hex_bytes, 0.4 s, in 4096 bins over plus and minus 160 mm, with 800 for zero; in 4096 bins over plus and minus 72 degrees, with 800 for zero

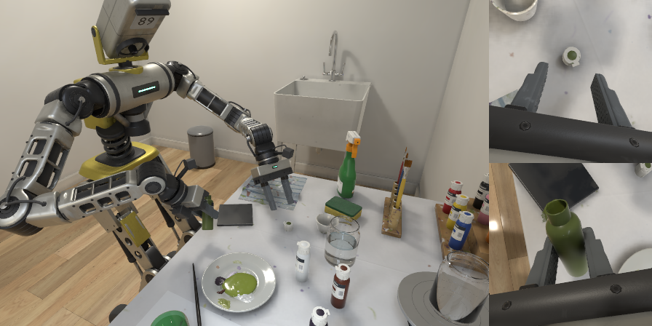R -108 481 661, 52 77 37, 83 -36 -42, 29. L 98 488 721, 28 84 -47, -86 0 -50, 51. Camera 556, -1 44 90, 100 2 0

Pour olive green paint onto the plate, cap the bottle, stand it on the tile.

800800800800800800D2580080080080080080088F
